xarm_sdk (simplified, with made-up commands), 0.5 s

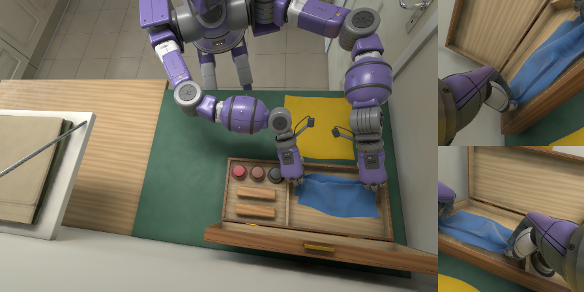R 677 196 42, 24 33 -91, 95 -25 16, 2, tips 15 34 124, 16 59 126, 7 43 74, -10 40 66. L 728 390 41, 24 33 -92, -96 25 -16, 2, tips 16 -35 125, 16 -60 126, 6 -44 74, -10 -40 66. Base. Camera 828 30 838, -37 -11 -92, 13 98 -17
right.set_servo_cartesian([677.1, 195.6, 42.0, 170.3, -22.0, 78.8])
right.set_gripper_position(16)
right.move_thumb(15.1, 34.4, 124.3)
right.move_index(15.8, 59.5, 125.8)
right.move_middle(6.7, 43.1, 74.4)
right.move_ring(-10.1, 40.2, 66.2)
left.set_servo_cartesian([728.2, 389.7, 41.5, -170.3, 21.8, -101.1])
left.set_gripper_position(15)
left.move_thumb(15.6, -35.1, 124.8)
left.move_index(15.7, -59.9, 125.8)
left.move_middle(6.4, -43.6, 74.4)
left.move_ring(-9.8, -40.0, 65.8)
base.move(0.0, 0.0, 0.0)

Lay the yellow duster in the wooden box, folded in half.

right.set_servo_cartesian([671.2, 197.4, 44.7, 171.5, -21.8, 78.3])
right.set_gripper_position(2)
right.move_thumb(15.2, 41.8, 124.4)
right.move_index(17.6, 48.5, 125.1)
right.move_middle(6.7, 43.1, 74.5)
right.move_ring(-10.1, 40.2, 66.3)
left.set_servo_cartesian([722.6, 390.3, 43.4, -171.5, 21.6, -101.5])
left.set_gripper_position(0)
left.move_thumb(15.8, -43.6, 123.9)
left.move_index(17.0, -50.9, 125.9)
left.move_middle(6.4, -43.7, 74.5)
left.move_ring(-9.8, -40.0, 65.9)
base.move(-0.1, 0.2, 0.0)
